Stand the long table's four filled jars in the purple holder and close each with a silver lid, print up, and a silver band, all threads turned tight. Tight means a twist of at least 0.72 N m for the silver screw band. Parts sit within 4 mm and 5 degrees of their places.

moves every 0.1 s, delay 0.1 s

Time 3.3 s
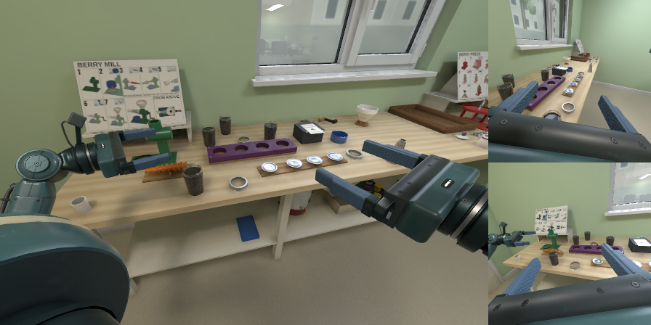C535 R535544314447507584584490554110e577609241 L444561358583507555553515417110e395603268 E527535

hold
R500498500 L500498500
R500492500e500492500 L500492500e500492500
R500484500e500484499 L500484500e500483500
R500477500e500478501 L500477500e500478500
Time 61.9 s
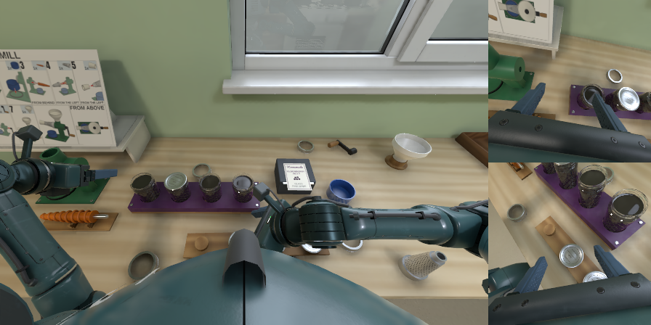C547 R497619298447580529548500588086e601580281 L398599334510572569599499487086e422615255 E500547

R494515502500499500500
hold
hold
hold
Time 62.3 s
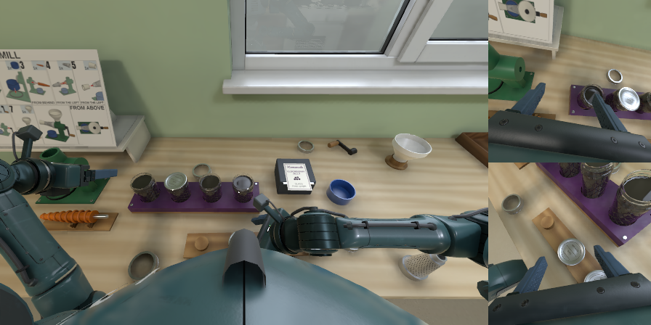C547 R497625298447580528546500589086e601582279 L398600334510572569599499487086e422615255 E500547

hold
hold
R500499501
hold
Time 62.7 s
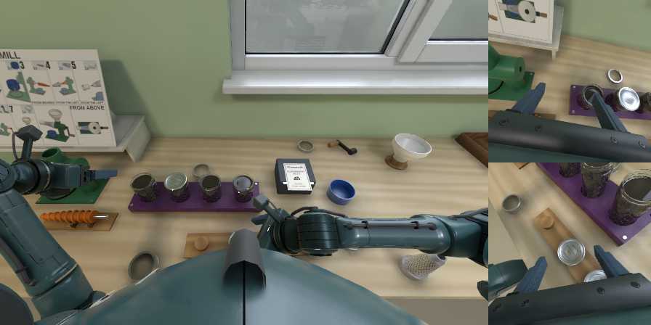C547 R497625298447580528546500589086e601582279 L398600334510572569599499487086e422615255 E500547

hold
hold
R495511502
R490521504
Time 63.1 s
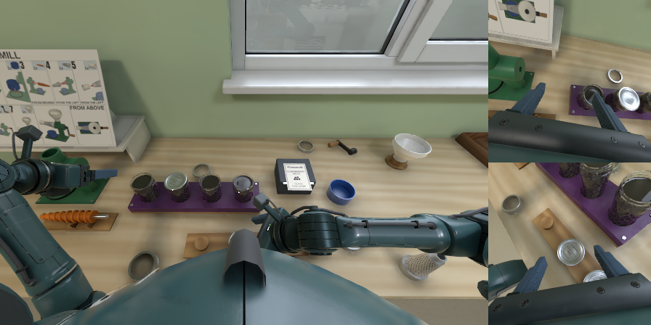C547 R497625298447580528546500589086e601582279 L398600334510572569599499487086e422615255 E500547

R488526505
R489524505
R491519503
R494513503
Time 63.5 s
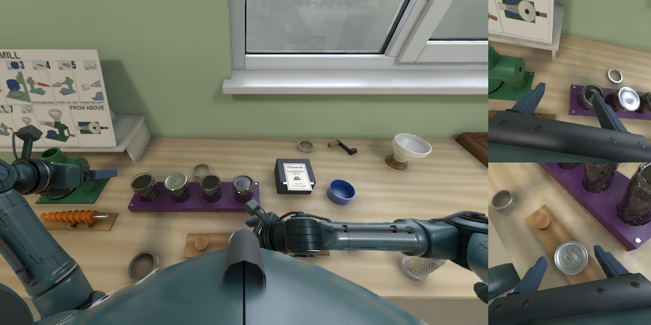C547 R492635300447580527546500589086e597587280 L398600334510572569599499487086e422615255 E500547

R497507502
R499503500
hold
R500500500500500500477
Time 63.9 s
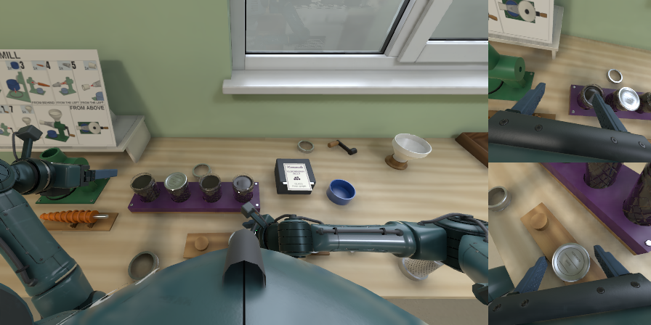C547 R491639301447580528546500589086e595589280 L398600334510572569599499487086e422615255 E500547

hold
hold
hold
hold
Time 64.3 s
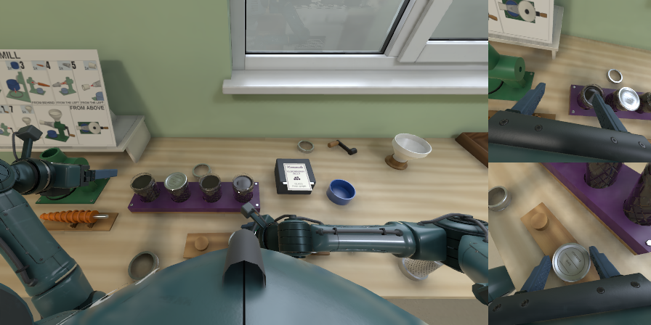C547 R491639301447580528546500589066e595589280 L398600334510572569599499487086e422615255 E500547

hold
R500500500500500500496
hold
hold
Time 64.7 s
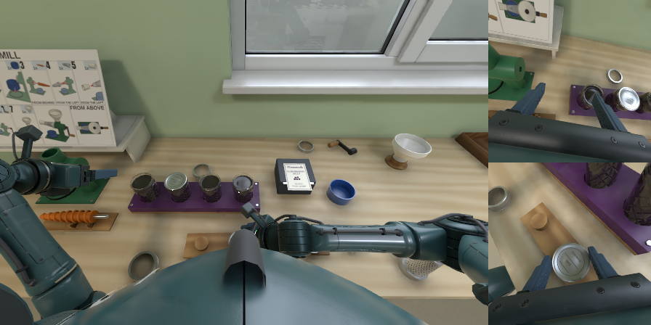C547 R491639301447580528546500589066e595589280 L398600334510572569599499487086e422615255 E500547

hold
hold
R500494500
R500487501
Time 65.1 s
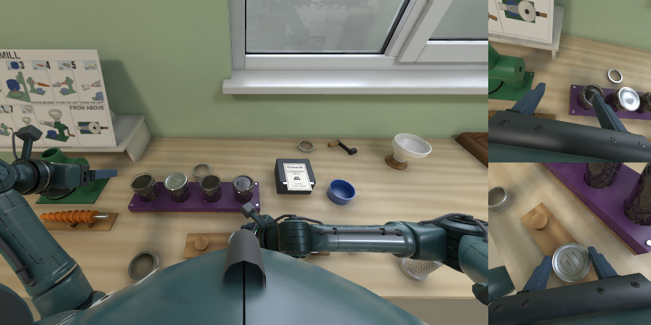C547 R491639301447580528546500589066e595589280 L398600334510572569599499487086e422615255 E500547

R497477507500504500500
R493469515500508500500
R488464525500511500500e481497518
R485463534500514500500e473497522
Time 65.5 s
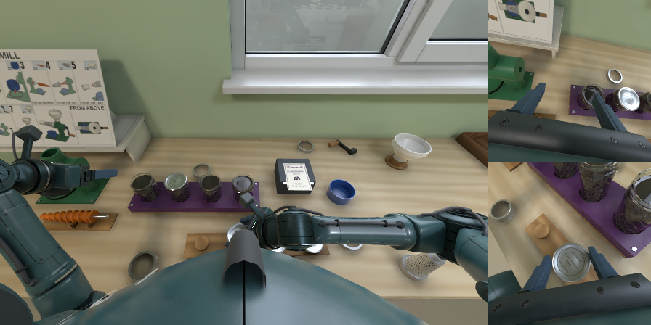C547 R489629304449580531551500586066e593587283 L398600334510572569599499487086e422615255 E500547

R483464538500515500500e468495524
R482468538500515500500
R484473533500513500500
R489480526500509500500
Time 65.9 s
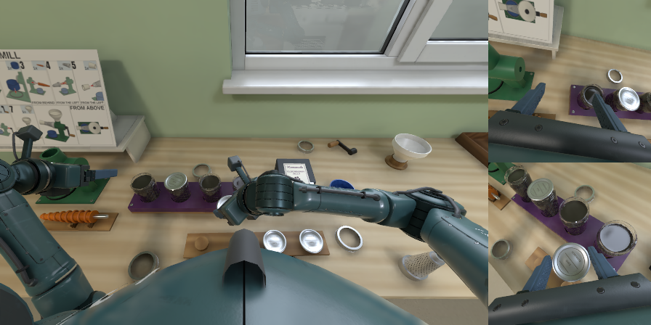C547 R482614319456580540568500573066e580585293 L398600334510572569599499487086e422615255 E500547

R494489514500505500500
hold
hold
hold
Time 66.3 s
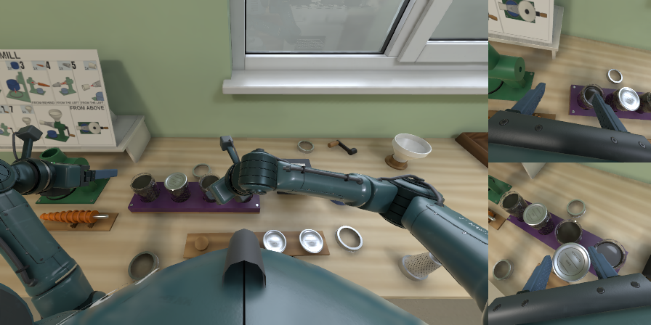C547 R479609326460580544574500567066e574582298 L398600334510572569599499487086e422615255 E500547

hold
hold
R500501500
hold
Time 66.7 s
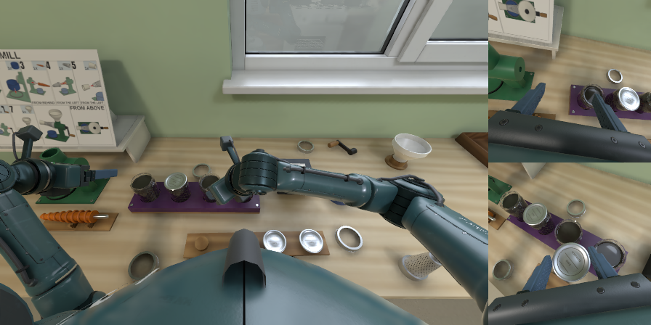C547 R479609326460580544574500567066e574582297 L398600334510572569599499487086e422615255 E500547

hold
hold
R494502508
R487504516
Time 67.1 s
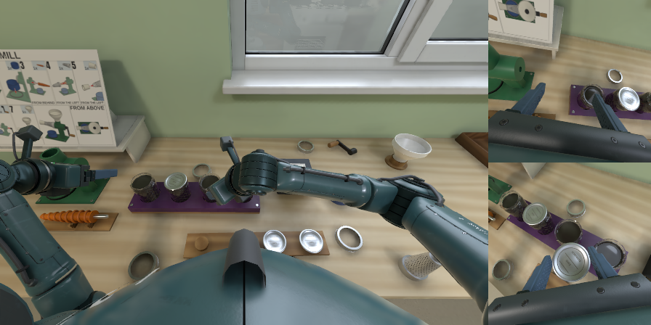C547 R479609326460580544574500567066e574582297 L398600334510572569599499487086e422615255 E500547

R484505519
R484505519
R486505517
R487504514
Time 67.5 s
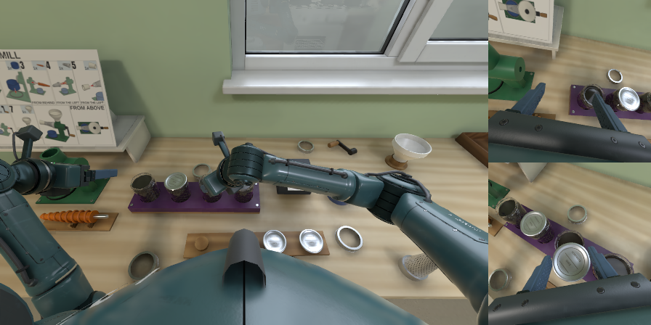C547 R473611334460581544574500567066e568582300 L398600334510572569599499487086e422615255 E500547

R489504511
R492505509
R495505506
R497505504
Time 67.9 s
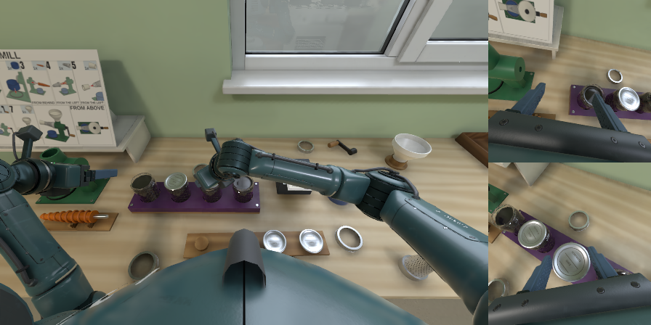C547 R469613339460580544574500567066e564581301 L398600334510572569599499487086e422615255 E500547

hold
hold
R500500500
R500500500500500500514
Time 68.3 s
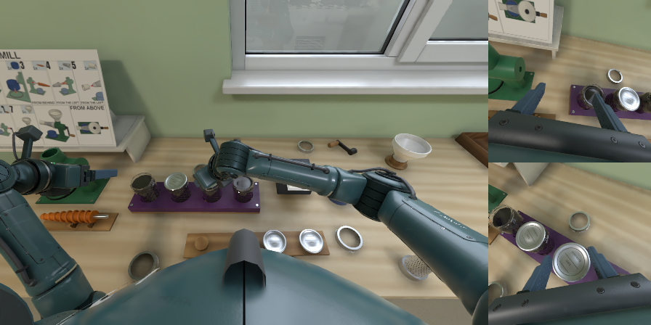C547 R468615340460580544574500567066e563582301 L398600334510572569599499487086e422615255 E500547

hold
hold
hold
hold
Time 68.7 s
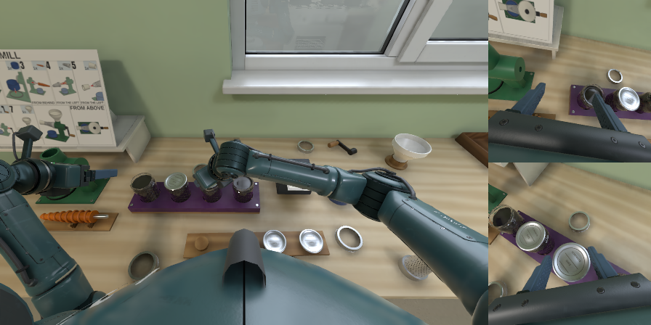C547 R468615340460580544574500567066e563582301 L398600334510572569599499487086e422615255 E500547

hold
hold
hold
hold
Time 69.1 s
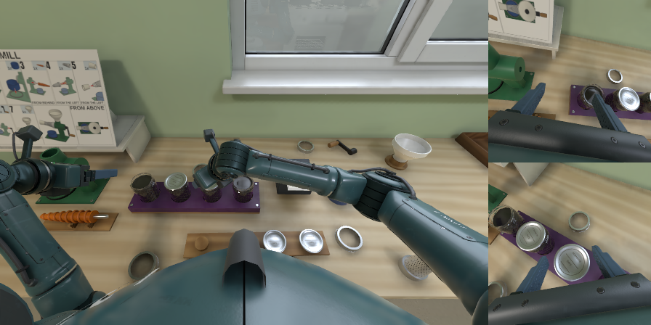C547 R468615340460580544574500567080e563582301 L398600334510572569599499487086e422615255 E500547

hold
R502495498
R505489497
R516483496500503500500
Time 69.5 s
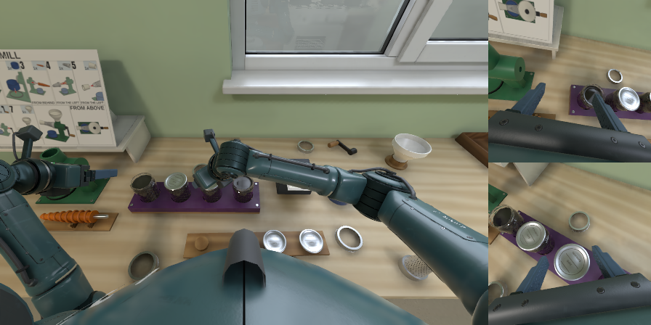C547 R468614340460580544574500567080e563581301 L398600334510572569599499487086e422615255 E500547

R530481495500506500500
R544486497500510500500e532500492
R553493500500513500500
R557498501500514500500
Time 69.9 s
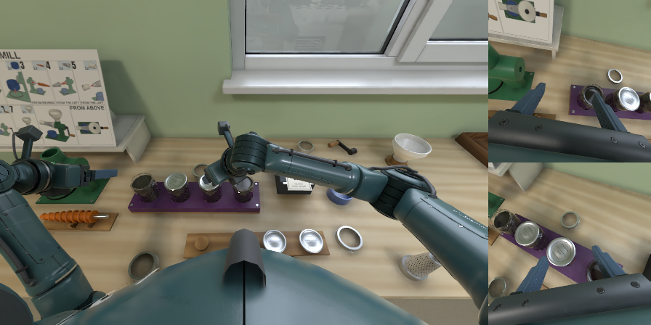C547 R480607338464580548580500560080e572580300 L398600334510572569599499487086e422615255 E500547

R558499501500514500500
R557499501500515500500
R558499501500515499500
R558498501500514499500
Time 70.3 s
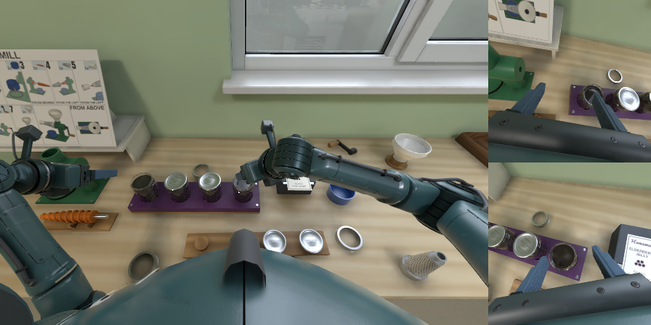C547 R505606338474580554591501542080e590579292 L398599334510572569599499487086e422615255 E500547

R557498501500514500500
R557498501500514500500
R558498501500514500500
R558499500500515499500
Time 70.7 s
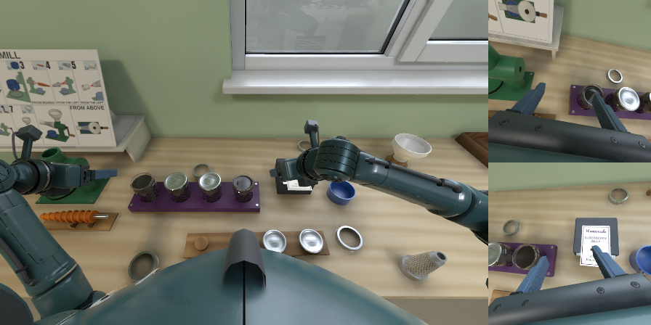C547 R529605338486580559597500522080e607574280 L398599334510572569599499487086e422615255 E500547

R558498500500515499500
R558498500499514500500
R557498500500514500500
R556499500500514500500
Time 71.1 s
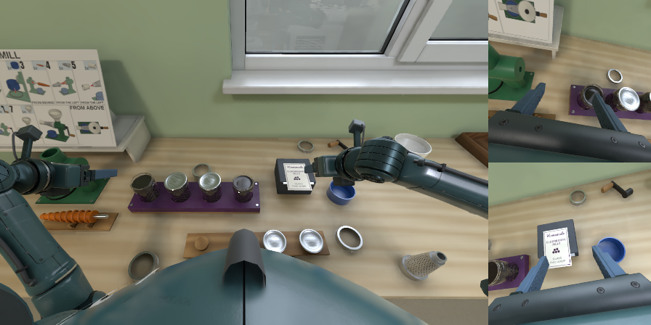C547 R555604338499580560600500501080e619565266 L398600334510572569599499487086e422615255 E500547

R553498500500513500500
R545498500500511500500
R533499500500508499500
R518500500500505499500
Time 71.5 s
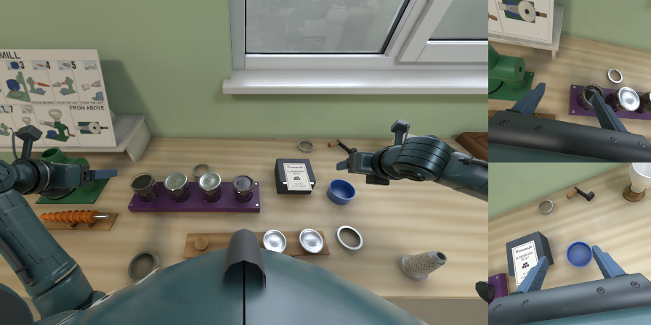C547 R577603338510580559598501482080e626556254 L398599334510572569599499487086e422615255 E500547

R506500500
hold
hold
hold
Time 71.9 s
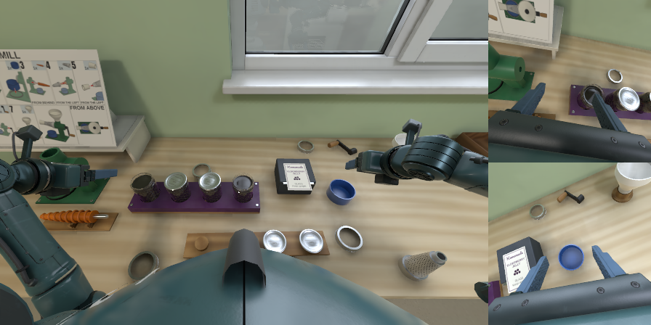C547 R582603337514580558597500477080e627554252 L398600334510572569599499487086e422615255 E500547

hold
R499499501
hold
hold
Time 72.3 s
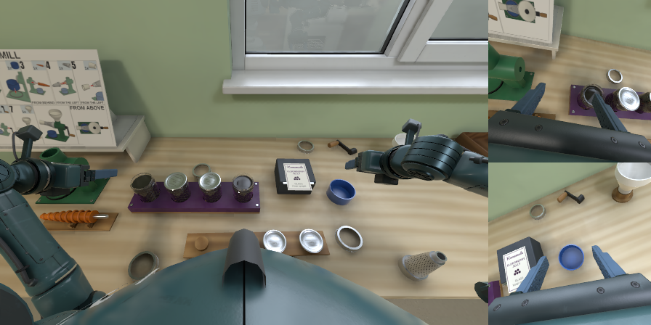C547 R581603338514580559597500478080e627554252 L398599334510572569599499487086e422615255 E500547

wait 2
L501500501500501501500
L503499502501503502500
L505499503501505504500
L506498504501507506500e501499502
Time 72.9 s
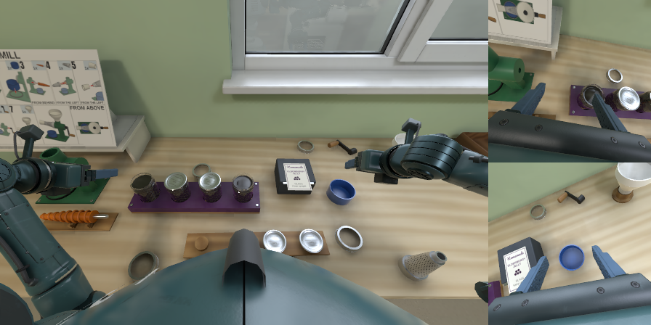C547 R581603338514580559597500478080e627554252 L398599335510572569599501485086e422615255 E500547

L508497506501509508500e502499504
L511497507502511509500e501499504
L513497508502513511500e500499503
L515496509502515512500e499499504
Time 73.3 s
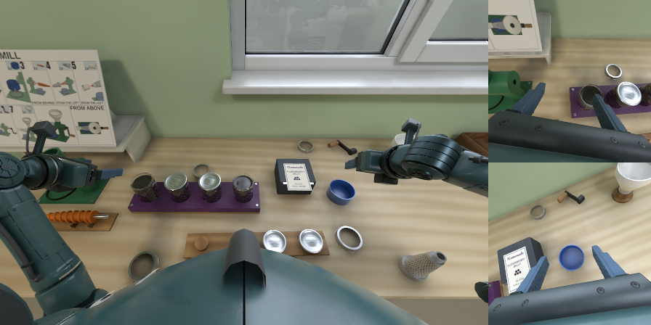C547 R581603338514580559597500478080e627554252 L402599337511571569595512473086e422615256 E500547

R500500500 L517495510503517514500e499499505
L519495510504519516500e500499505
L521495511504521517500e500498505
L523495511504522518500e499498505
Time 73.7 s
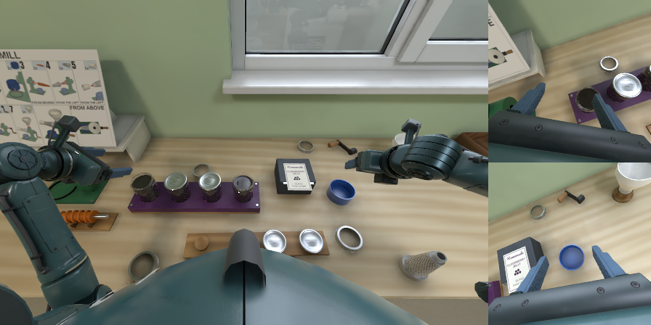C547 R581603338514580558597500478080e627554252 L409597341513571569581532451086e422614258 E500547

L525495510505524520500e499498505
L527494510506526522500e500498506
L529494510507527523500e500498507
L531495510507528524500e500498507
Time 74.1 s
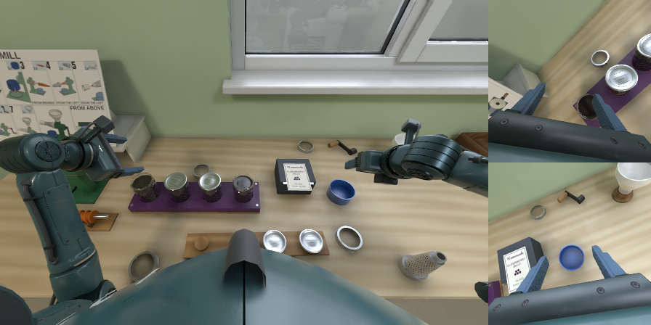C547 R581603338514580559597500478080e627554252 L420595345517570569546556431086e422613260 E500547

L532495508507530525500e500497507
L534495507508531526500e500497507
L535496506509532527500e499498507
L536496505510533528500e499498507
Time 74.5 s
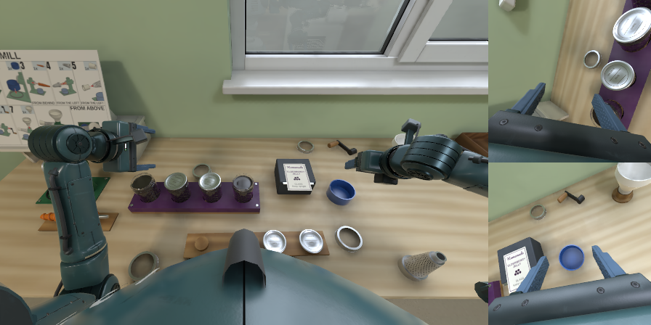C547 R581603338514580559597500478080e627554252 L434592349522569569491572431086e422612263 E500547

L538497503511534529500e500497507
L539498501511535530500e500497507
L539499499512535531500e499497507
L539500497512536531500e499497507
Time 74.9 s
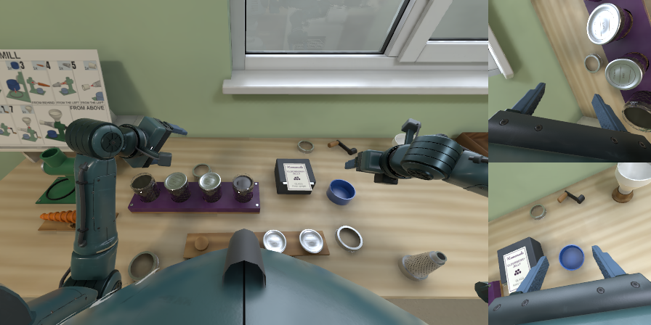C547 R581603338514580559597500478080e627554252 L450591350526569568432563462086e422611267 E500547

L539501495513536531500e500497507
L539502493513537531500e500497507
L539503491514538531500e499497507
L537505489515537531500e499496506
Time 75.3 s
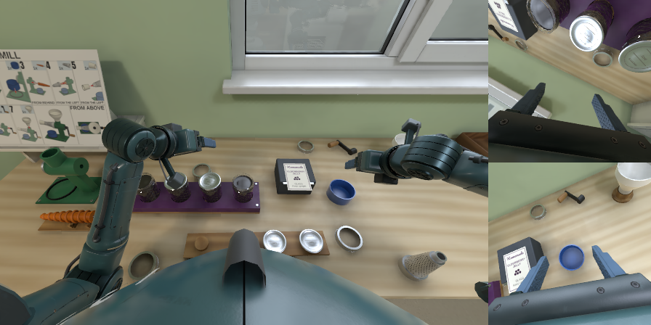C547 R581603338514580559597500478080e627554252 L467591348531569566405526517086e422610270 E500547

L536506487515537531500e499497506
L535507486515538530500e499496506
L534509484515538530500e499496506
L532510482516537530500e499496506
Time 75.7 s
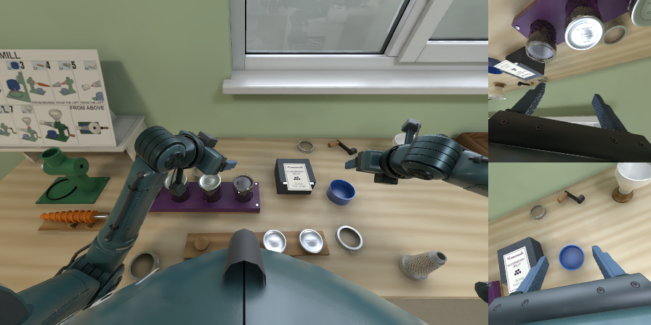C547 R581603338514580559597500478080e627554252 L482594342535569563429476566086e421608273 E500547

L531511481516537529500e499497506
L529512480516536528500e499497505
L526513479516536527500e499497505
L523514478515535527500e498497505
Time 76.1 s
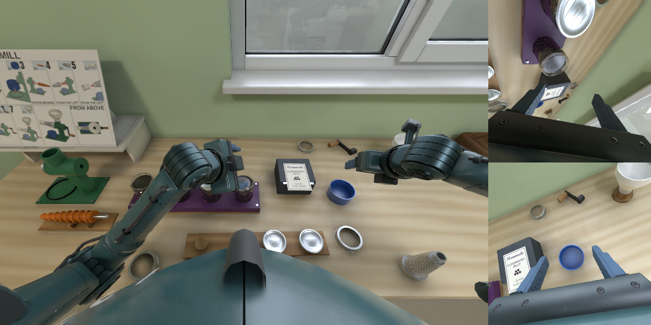C547 R581603338514580558597500478080e627554252 L496599334539570560490439578086e421607275 E500547

L521514478515534526500e498496505
L520515478515534524500e498496504
L518516478515533523500e498497504
L515515478514532522500e498498504
